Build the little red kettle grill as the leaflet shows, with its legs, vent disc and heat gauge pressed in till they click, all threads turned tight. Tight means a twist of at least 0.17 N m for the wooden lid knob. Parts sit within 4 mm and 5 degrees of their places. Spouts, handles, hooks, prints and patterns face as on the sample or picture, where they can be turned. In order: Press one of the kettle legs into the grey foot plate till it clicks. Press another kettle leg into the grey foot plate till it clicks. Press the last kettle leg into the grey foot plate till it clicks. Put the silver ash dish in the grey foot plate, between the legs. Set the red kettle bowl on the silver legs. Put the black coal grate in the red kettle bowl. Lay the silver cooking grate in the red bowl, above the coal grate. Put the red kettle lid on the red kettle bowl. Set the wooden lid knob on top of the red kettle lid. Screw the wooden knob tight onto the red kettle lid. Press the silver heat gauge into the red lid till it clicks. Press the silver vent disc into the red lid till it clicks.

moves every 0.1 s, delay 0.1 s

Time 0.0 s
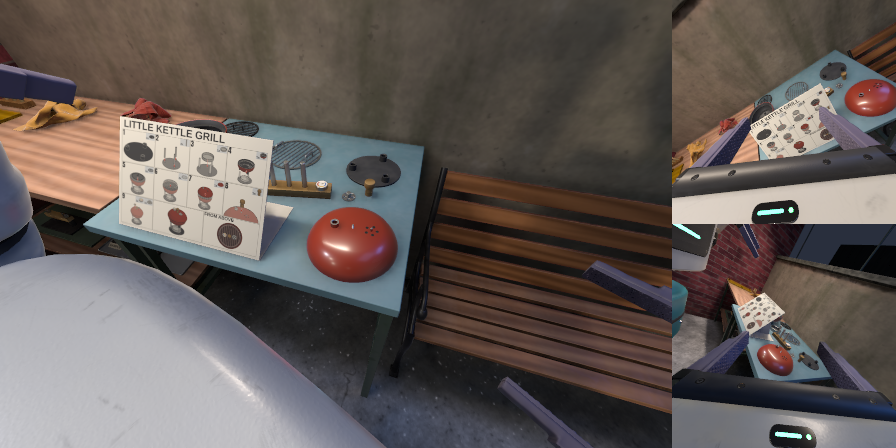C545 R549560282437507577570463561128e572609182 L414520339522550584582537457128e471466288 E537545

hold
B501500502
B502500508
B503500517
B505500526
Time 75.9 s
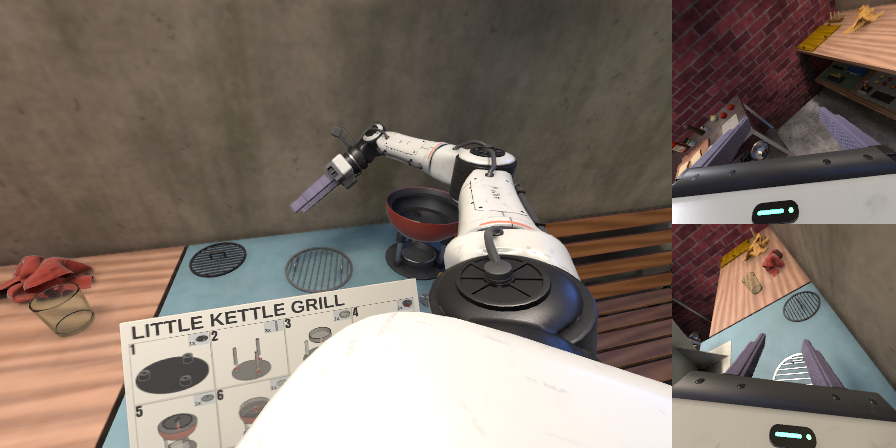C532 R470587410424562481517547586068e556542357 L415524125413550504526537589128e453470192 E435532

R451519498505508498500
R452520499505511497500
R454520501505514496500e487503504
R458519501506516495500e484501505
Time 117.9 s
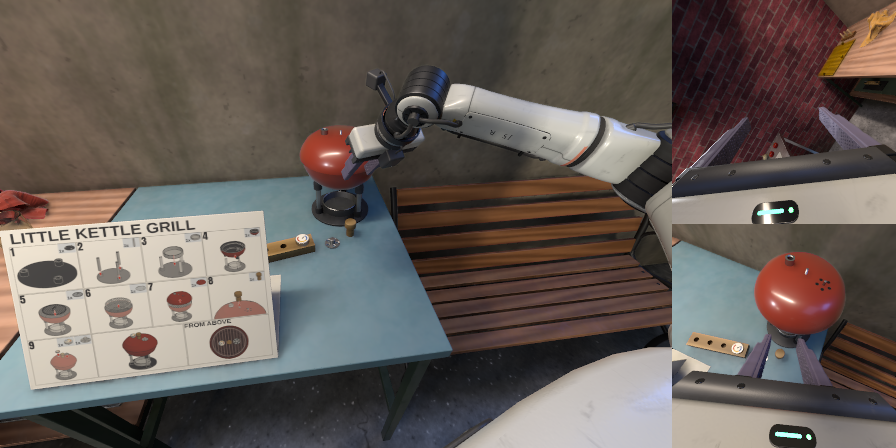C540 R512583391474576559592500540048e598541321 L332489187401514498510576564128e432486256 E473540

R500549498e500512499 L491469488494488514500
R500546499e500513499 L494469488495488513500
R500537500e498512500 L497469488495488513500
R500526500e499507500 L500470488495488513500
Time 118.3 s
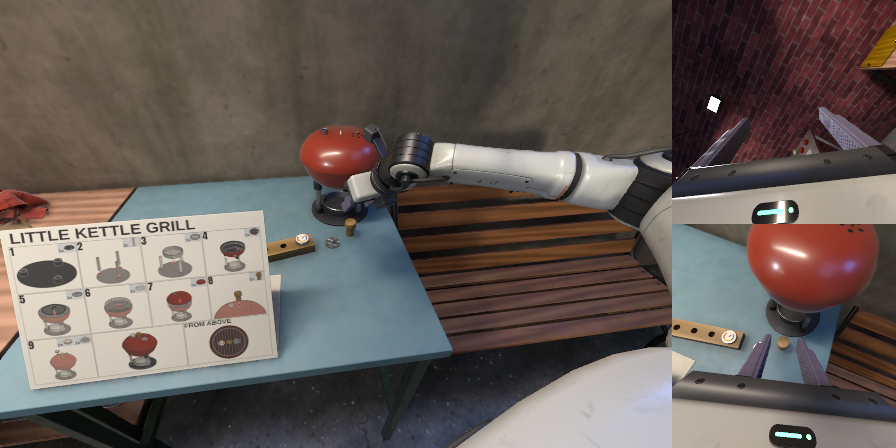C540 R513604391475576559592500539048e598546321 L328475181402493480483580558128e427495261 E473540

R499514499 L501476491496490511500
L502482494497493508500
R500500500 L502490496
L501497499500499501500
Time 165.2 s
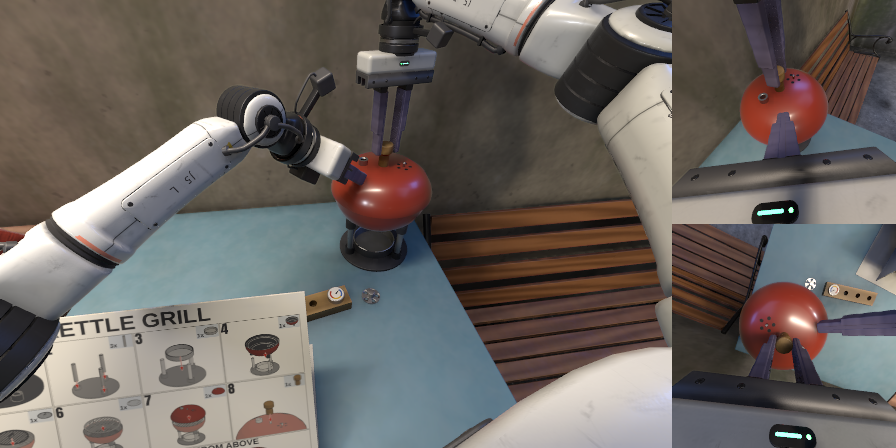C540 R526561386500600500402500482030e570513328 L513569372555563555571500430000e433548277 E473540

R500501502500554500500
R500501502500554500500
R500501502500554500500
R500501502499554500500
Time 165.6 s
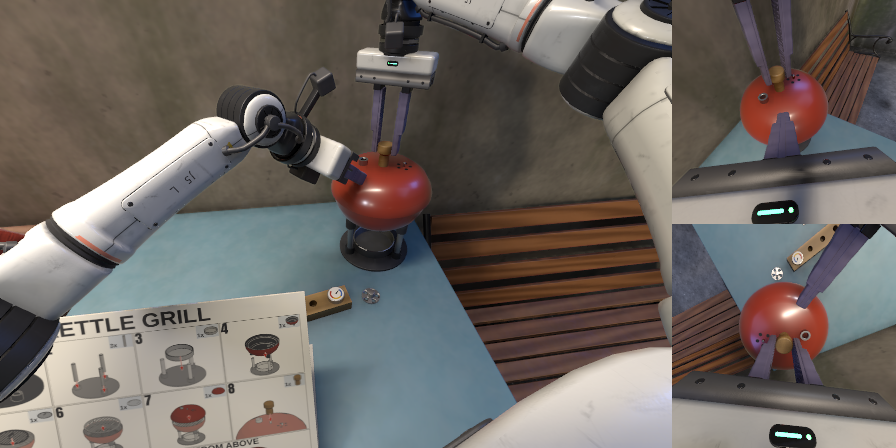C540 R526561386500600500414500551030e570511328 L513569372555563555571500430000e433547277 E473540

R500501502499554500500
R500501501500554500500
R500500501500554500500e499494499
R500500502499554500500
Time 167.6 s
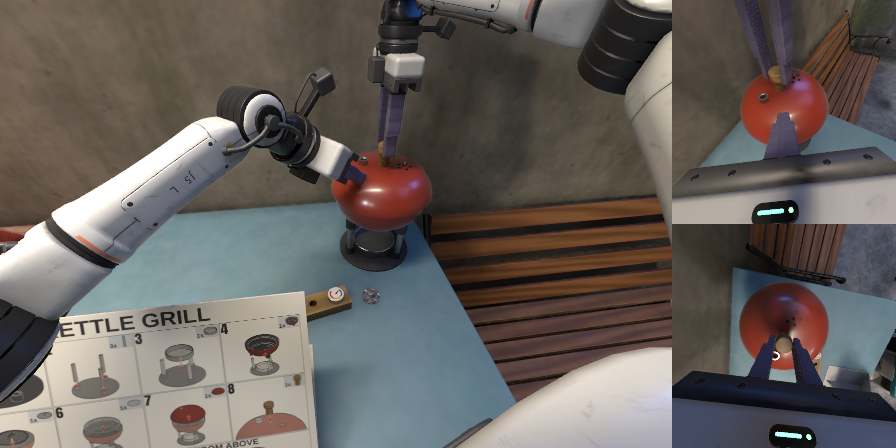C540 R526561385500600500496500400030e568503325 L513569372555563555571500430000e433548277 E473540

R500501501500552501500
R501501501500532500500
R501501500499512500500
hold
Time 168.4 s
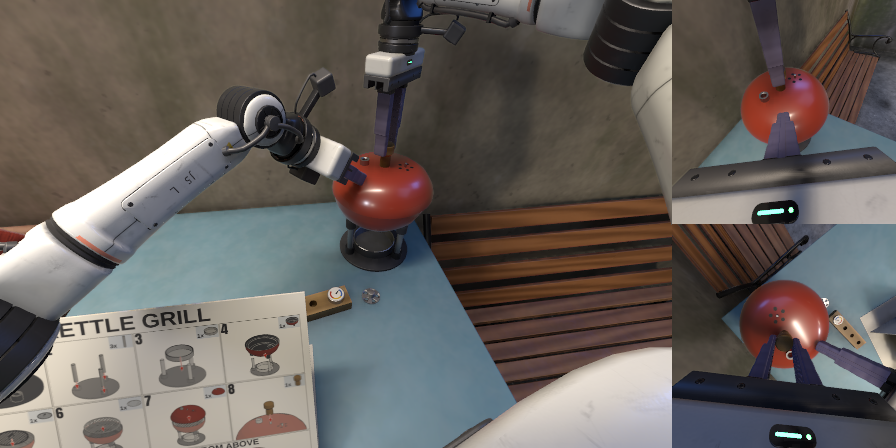C540 R526561386500600500440500420040e568502324 L513569372555563555571500430000e433548277 E473540

hold
hold
hold
hold
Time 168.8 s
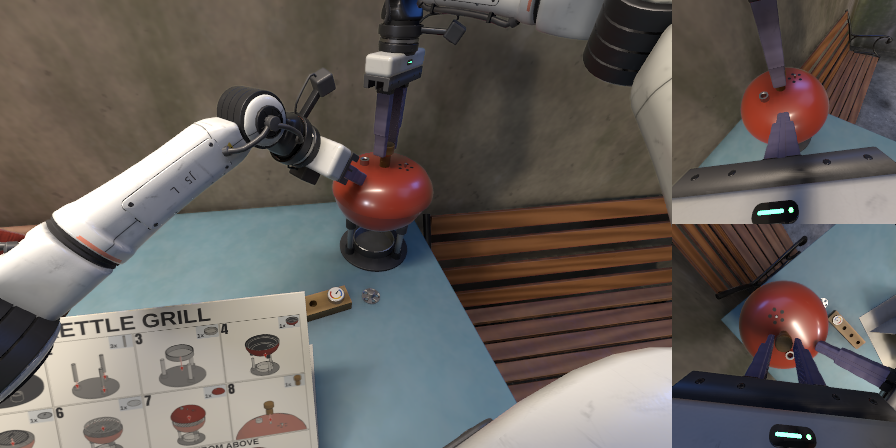C540 R526561386500600500440500420036e568502324 L513569372555563555571500430000e433548277 E473540

hold
R500486501500500500518 L499496499
R501472499499499499500 L496483497
R505471487497495495500 L488473492499499501500
R508479474495492491500 L476477484499496501500
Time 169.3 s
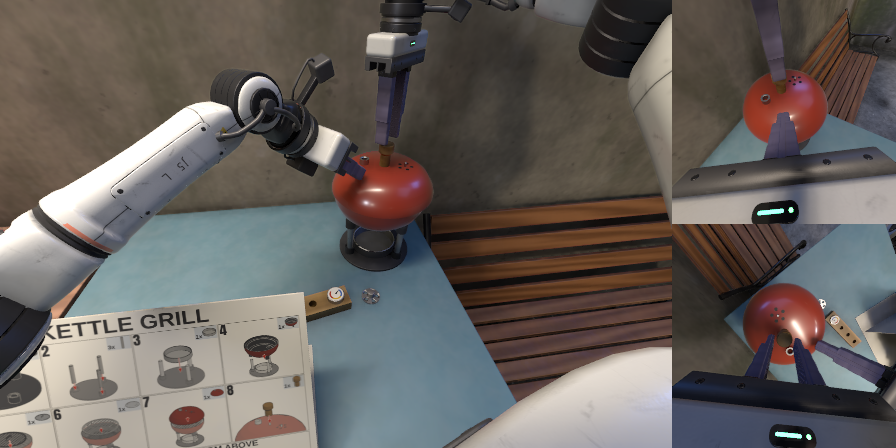C540 R526553384501600498441499419036e565501323 L511564370554564554571500430000e432545277 E473540

R510493469493490489500 L464488478498493501500
R510505468491488489500 L456498474497492501530
R508513467491487490500 L453502472497492501500
R506516467491486491500 L453502472497491502500
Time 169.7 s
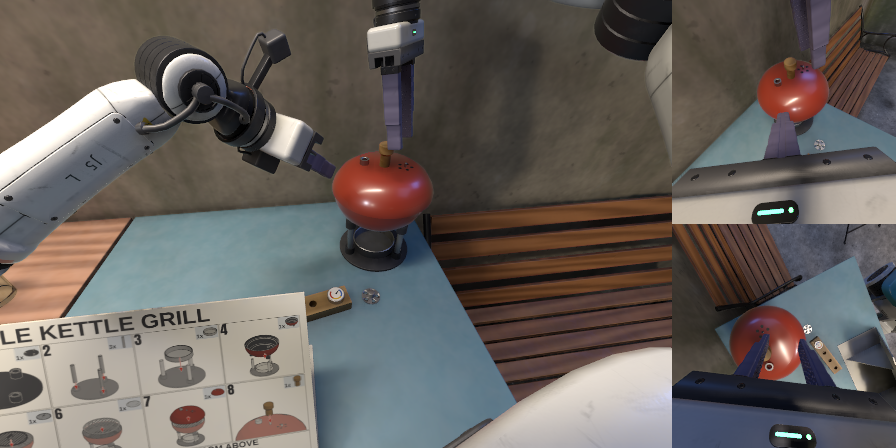C540 R531552369520597488458498409054e566497320 L492559359546567559579499439000e413544270 E473540

R505517467491486492500e503498498 L453501471497491502500
R505518468491487492500 L453501471497491501500
R504518469491486492500 L452502471497491501500
R504518469491486492500 L452501471497491502500
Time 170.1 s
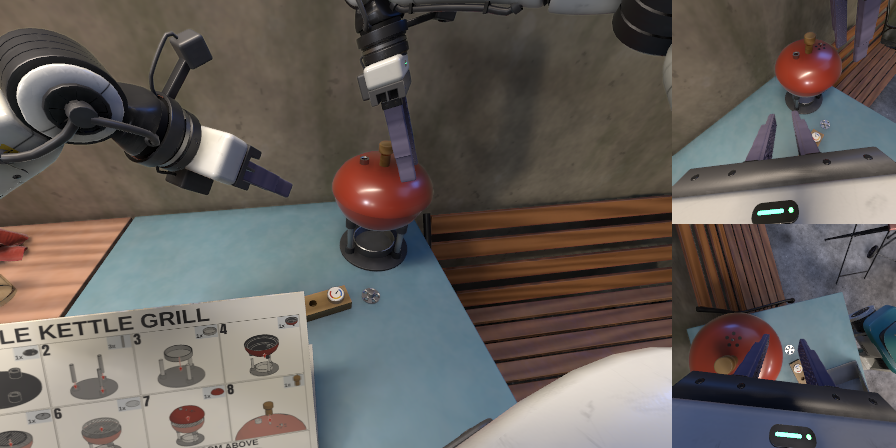C540 R533560355536592482478490403054e568496320 L471559346536570562587499451030e397544258 E473540

R501520470491486493500 L453502471497491502500
R497524472492485495500 L453502471497491502500
R491531476493483499500 L455501473497492501500
R485536480495483502500 L460501476497493501500
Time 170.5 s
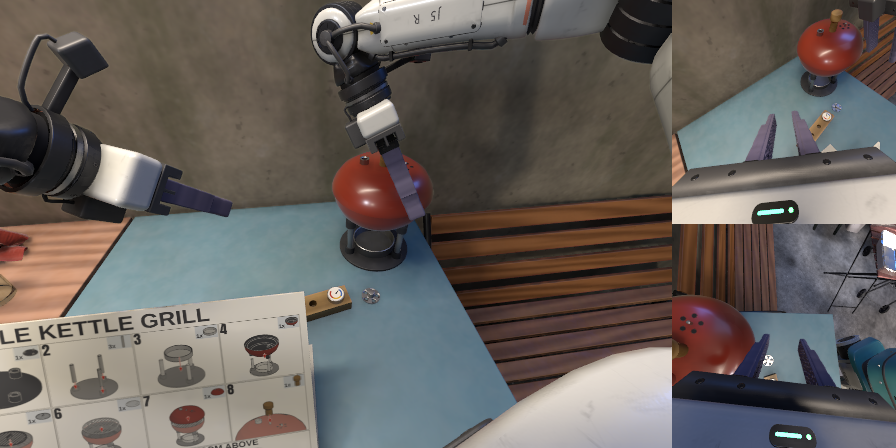C540 R532569343547586481497480402054e567497321 L453560335526572564592500462030e387544248 E473540

R481539483496483503500 L470501482497494501500
R479541486497483505500 L481501488498496501500
R475541490499483507500 L491501494
R472539494502484508500
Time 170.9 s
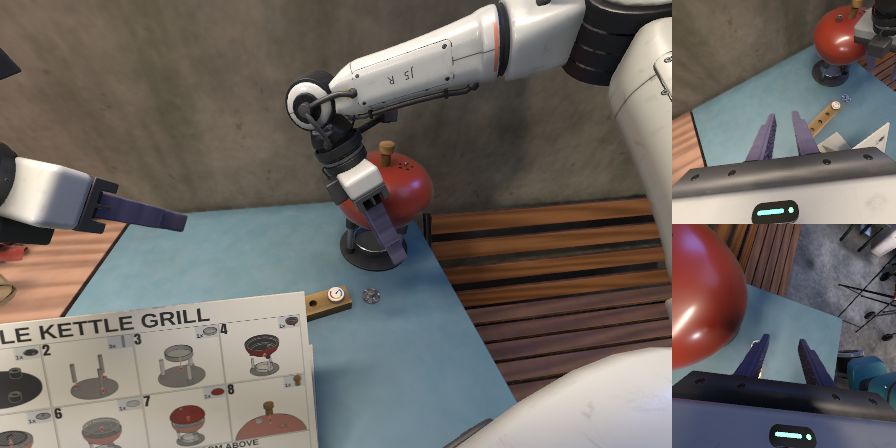C540 R522589336545589491528476407054e561504325 L441560327521574564595500469030e380544237 E473540

R470536499504485509500
R468534503505485510500 L500500501
R468532505506486511500
R469529506507488511500e489507503
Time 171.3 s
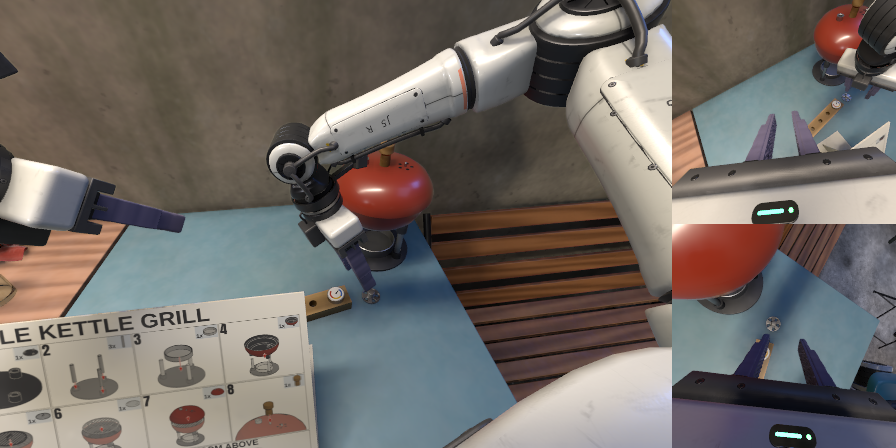C540 R510602336535594505549486414054e556508327 L441560327521575563595500469030e380544237 E473540

R474522506506490509500
R481515504505493507500
R490508502
R497503501501499501500
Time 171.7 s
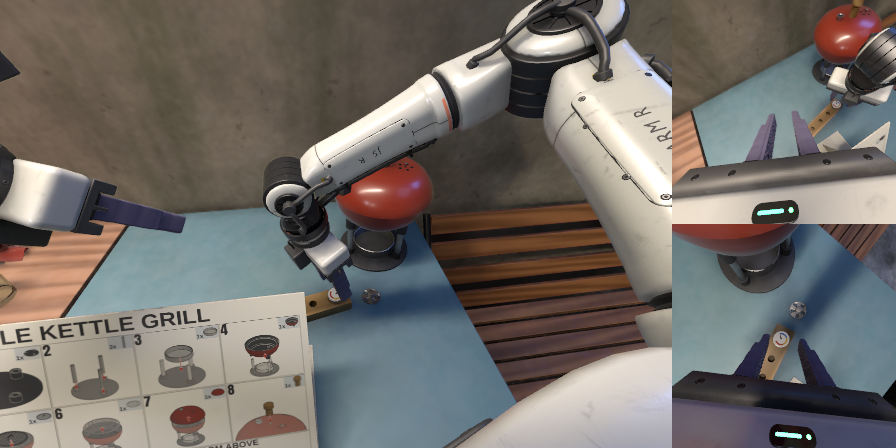C540 R500612338522596517560500420054e551511328 L441560328521575563595500469030e380544237 E473540

hold
hold
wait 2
R501499500
R501498499
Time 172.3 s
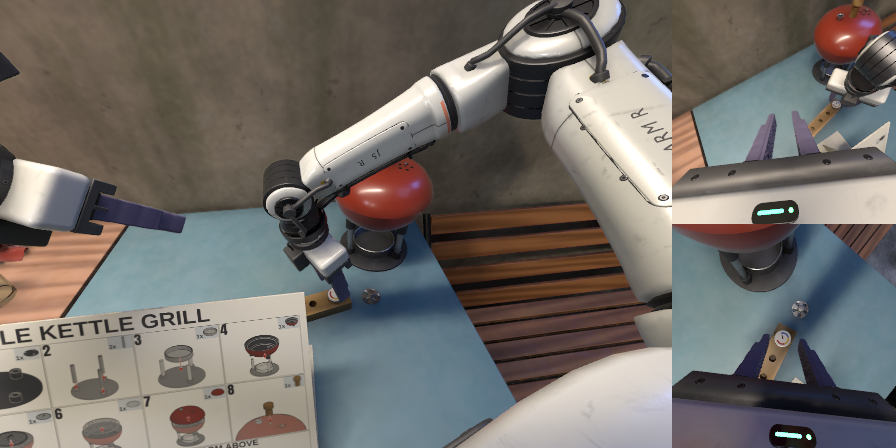C540 R500612338522596517561500421054e551511328 L441560328521575563595500469030e380544237 E473540

hold
hold
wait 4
R500509502500502500500
R501517504500503500500
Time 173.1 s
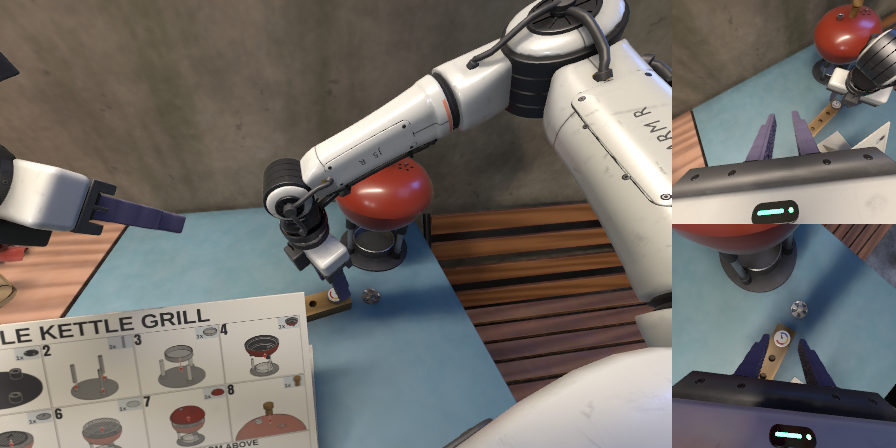C540 R500612338522596517560500420054e551512329 L441560328521575563595500469030e380544237 E473540

R502519504500503500500
R502516504
R502514502
R502512501e501510503
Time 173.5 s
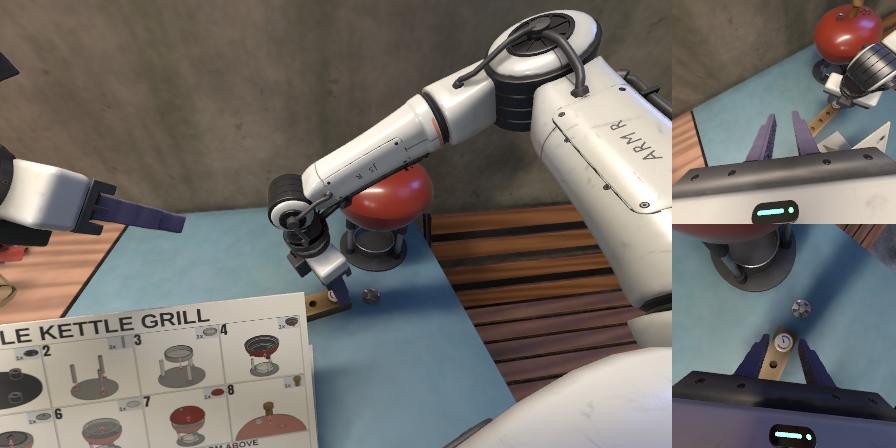C540 R501619340522596516557500418054e550516330 L441560328521575563595500469030e380544237 E473540

R501507501
hold
hold
R500500500500500500460
R500500500500500500460
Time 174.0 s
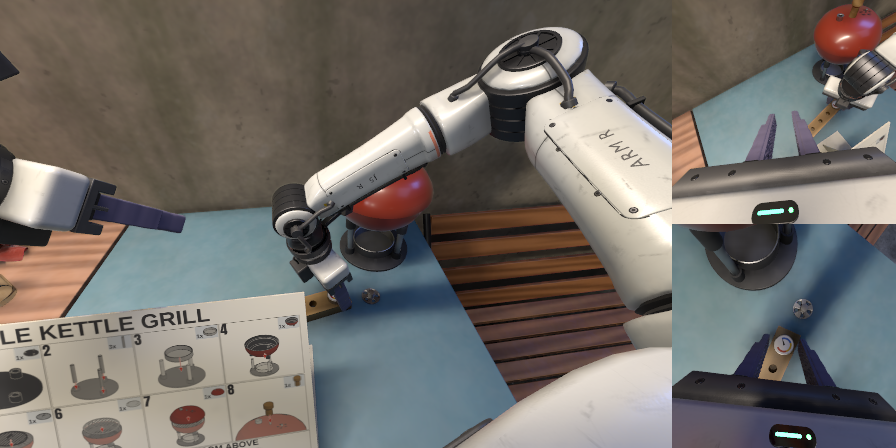C540 R501622340522596516558500418054e550518331 L441560328521575563595500469030e380544237 E473540

R500500500500500500460
R500500500500500500460
R501501500500500500490 L500500500
R501501500500500500490
R500501500499500500490
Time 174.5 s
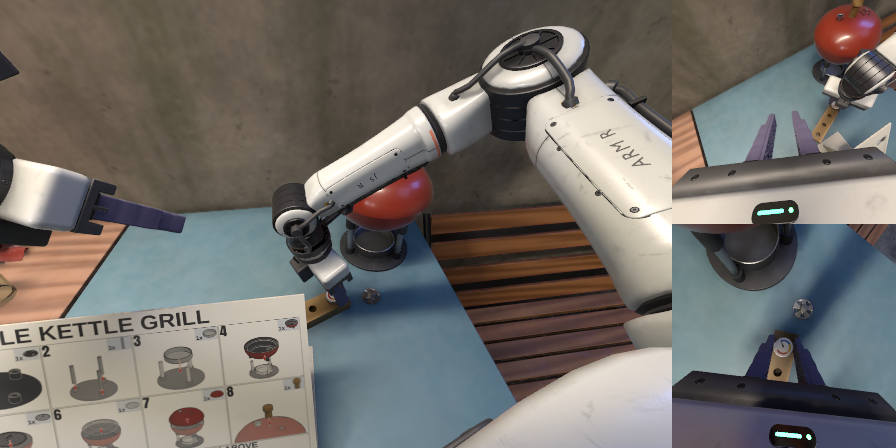C540 R501622340522596516558501418035e550518331 L441560327521575563595500469030e380544237 E473540

hold
hold
hold
hold
R501490501
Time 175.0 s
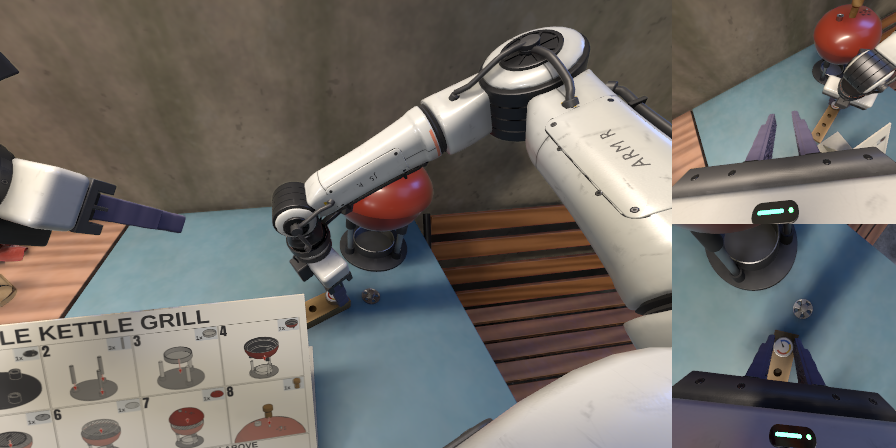C540 R501622340522596516558500418035e550518331 L441560327521575563595500469030e380544237 E473540

R501478501500499500500
R500471504500494500500
R500469507500488500500
R500467510500485500500
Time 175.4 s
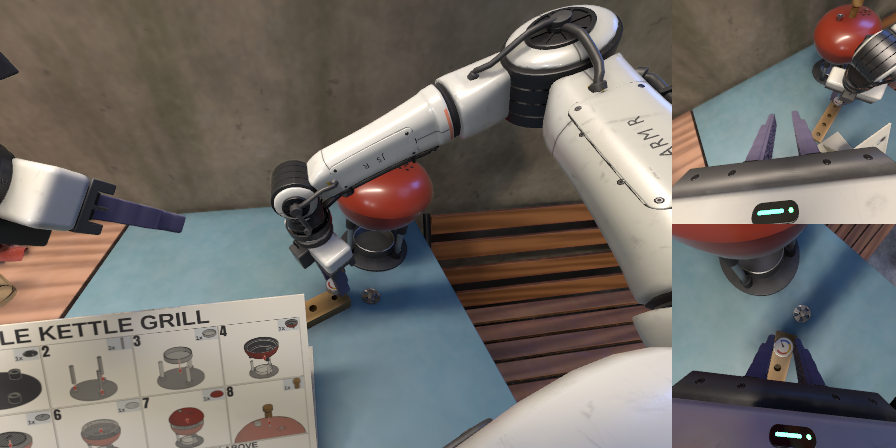C540 R501612342521596517563500422035e553514330 L441560328521575563595500469030e380544237 E473540

R500465511500483500500
R500464511500482500500
R501463511500482499500
R500463511500482499500
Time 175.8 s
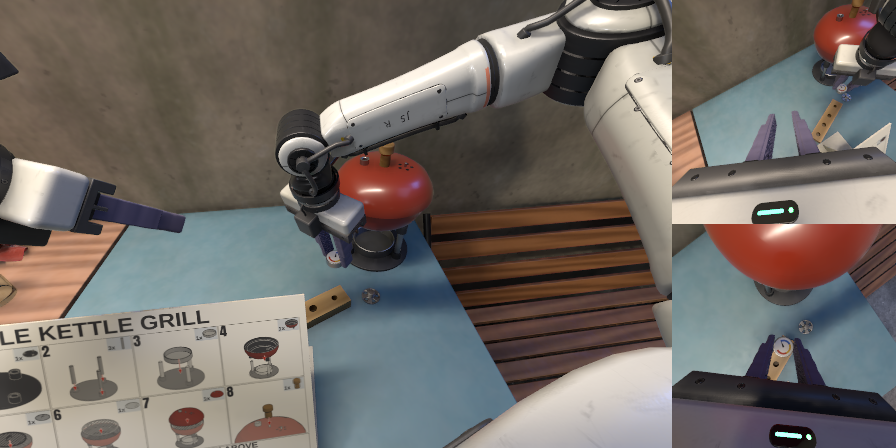C540 R501594347515596522583500444035e563506326 L441560327521575563595500469030e380544237 E473540

R500464511500482500500
R500467512500482500500e515489492
R500469512500482500500
R500473511501482500500
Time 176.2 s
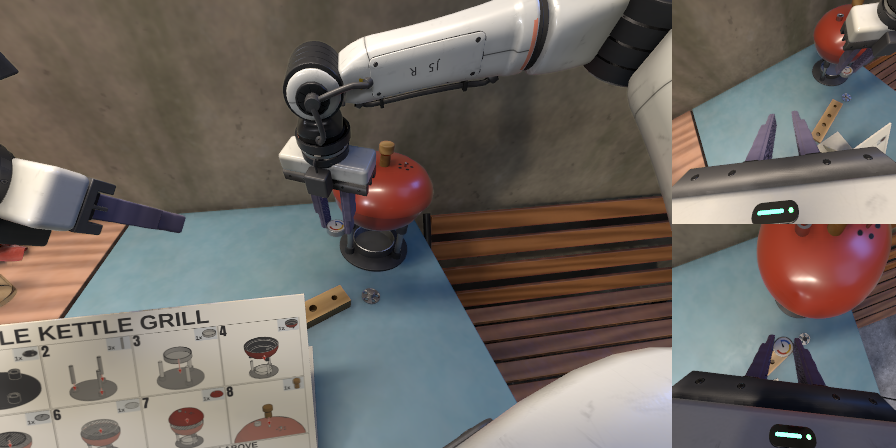C540 R501581351509596525594500466035e568503324 L441560327521575563595500469030e380544237 E473540

R500476511501482500500
R500480511500482500500
R500483510500482500500
R500485510500482500500
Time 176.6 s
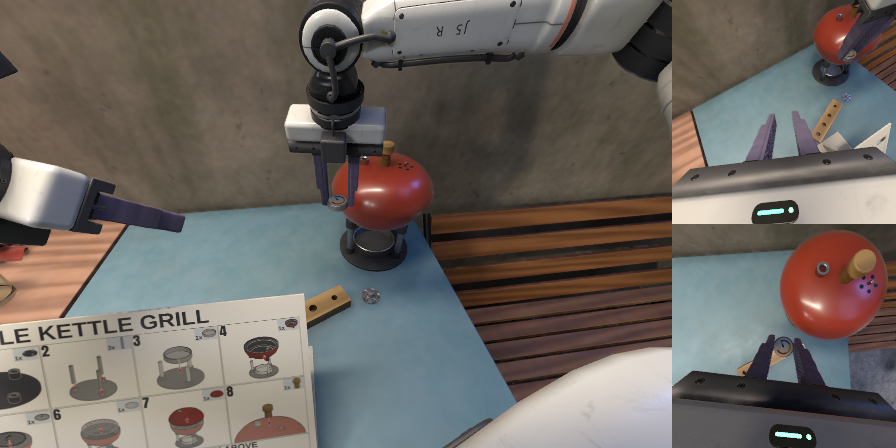C540 R501569357500596527600500497035e574502322 L441560327521575563595500469030e380544237 E473540

R500486510500482500500
R500487510500483500500
R500489510500482500500
R500490510500482500500
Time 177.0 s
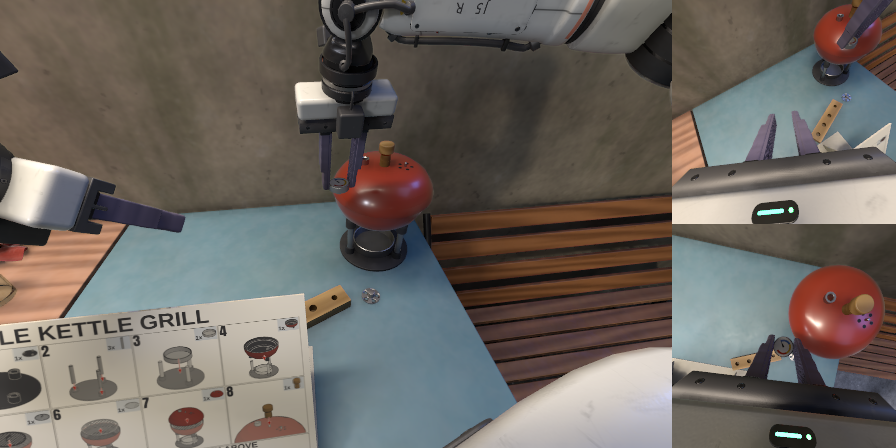C540 R501564361493596526597501525035e578503322 L441560327521575563595500469030e380544237 E473540

R500491510501482500500
R500491510501482500500
R500492510500482500500e503501500
R500494510500482500500
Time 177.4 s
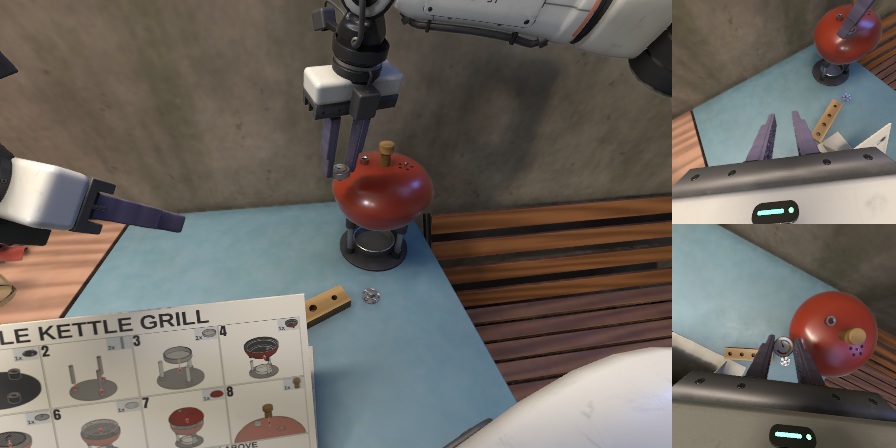C540 R501560366486596523586500550035e580505322 L441560327521575563595500469030e380544237 E473540

R500495510500482500500
R500496509500482500500
R500496509501482500500
R500497510501482500500
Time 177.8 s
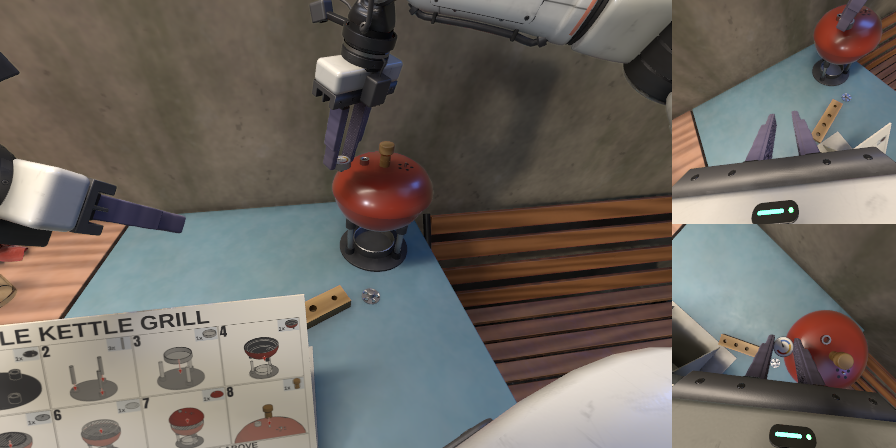C540 R501558370480596519569500572035e580507323 L441560327521575563595500469030e380544237 E473540

R500498509500482500500
R501498509500482500500
R501497509500482500500
R500497509500482500500
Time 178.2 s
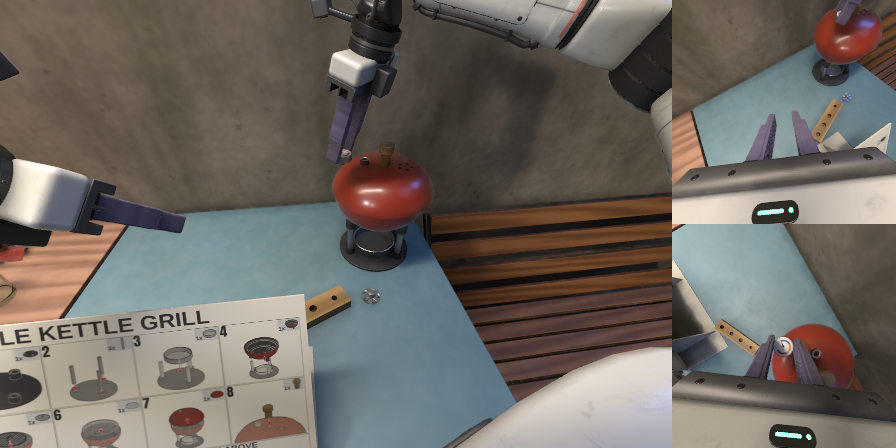C540 R502557374475596512547501588035e579510324 L441560327521575563595500469030e380544237 E473540

R500498509500482500500
R501499509501482500500
R501499508501482500500
R501498508500483500500
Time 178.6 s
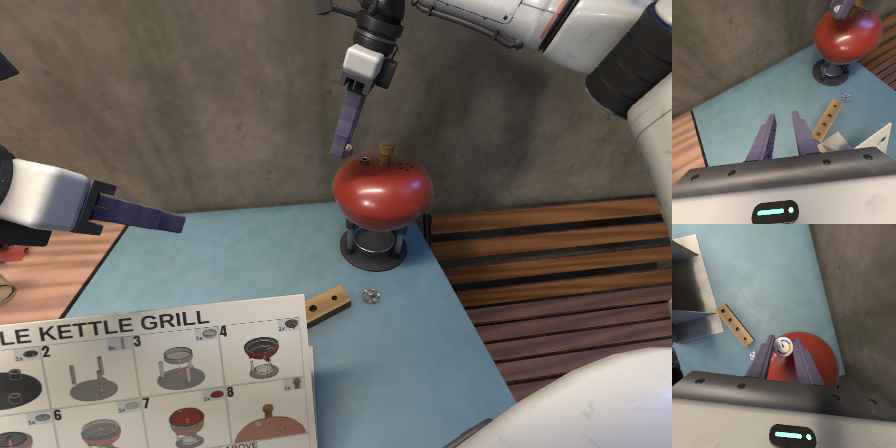C540 R502556378473596506520500598035e575512326 L441560327521575563595500469030e380544237 E473540

R501499509500483499500
R500501508500486500500
R501502505501490500500
R501502502501494500500
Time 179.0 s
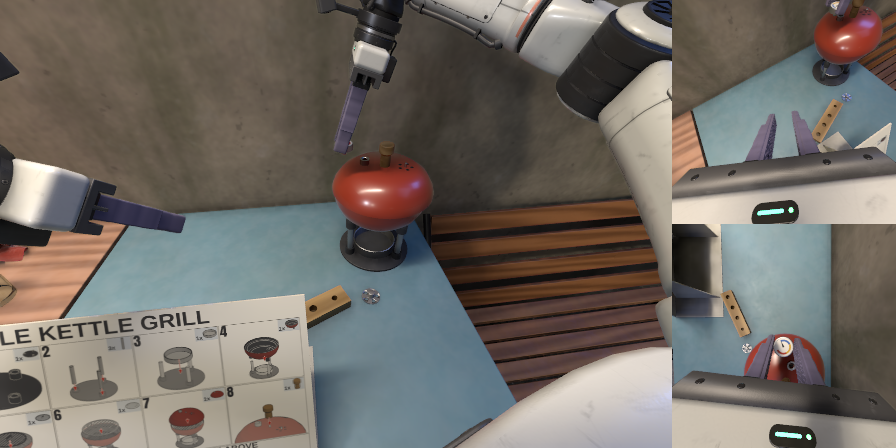C540 R502557381472596500499500600035e570513328 L441560327521575563595500469030e380544237 E473540

hold
hold
hold
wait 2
R511502506
